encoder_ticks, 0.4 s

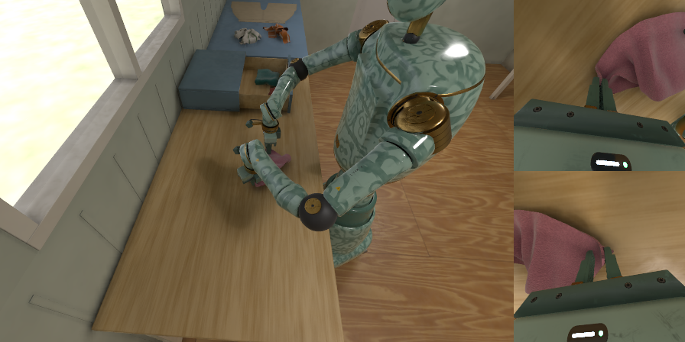R joints 60 21 -82 95 90 -106 98, 413 -57 24, 0 1 -100, 14 -99 -1, 19. L joints 62 36 -78 94 94 -88 26, 461 133 36, 0 -20 -98, -82 -55 12, 3. Torso joints 354. Base. Camera 419 716 813, 3 -63 -77, -100 -8 2
2734,2285,1116,3132,3073,847,3162,19,2749,2453,1165,3117,3120,1049,2342,3,354,0,0,2048

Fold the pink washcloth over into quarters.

2738,2267,1110,3122,3076,839,3173,4,2749,2453,1165,3117,3119,1049,2341,0,354,0,0,2048
